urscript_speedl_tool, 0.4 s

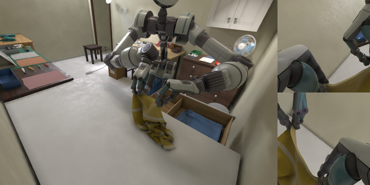R 21 398 603, -10 98 -18, -49 -21 -85, 0, tips 20 44 154, 30 63 155, 5 60 154. L 117 355 466, -57 82 -9, 81 58 11, 0, tips 17 -44 155, 26 -63 154, 6 -61 155. Base. Camera 736, 3 55 83, 100 -5 0

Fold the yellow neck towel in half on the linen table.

speedl(in_tool([-0.091, 0.034, -0.133, -0.10, 0.03, -0.07]), a=5) # right
rq_move(255) # right
set_thumb([0.000, 0.000, 0.000]) # right
set_index([0.000, 0.000, 0.000]) # right
set_middle([0.000, 0.000, 0.000]) # right
speedl(in_tool([0.048, -0.107, -0.057, -0.11, -0.07, -0.11]), a=5) # left
rq_move(255) # left
set_thumb([0.000, 0.000, 0.000]) # left
set_index([0.000, 0.000, 0.000]) # left
set_middle([0.000, 0.000, 0.000]) # left
set_base([0.000, 0.000, 0.000])
